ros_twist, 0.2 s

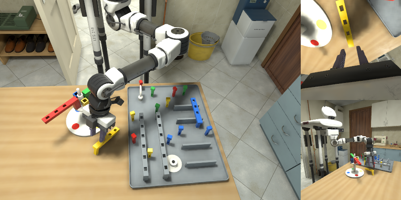R 792 -91 105, 22 -18 -96, 63 77 0, 35. Base. Camera 1158 36 761, -62 11 -78, 10 99 5

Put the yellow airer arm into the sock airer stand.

twist: {linear: {x: 0.017, y: -0.011, z: -0.069}, angular: {x: 0.00, y: 0.00, z: 0.00}}
gripper: {position: 0.035}
cmd_vel: {linear: {x: 0.000, y: 0.000}, angular: {z: 0.00}}
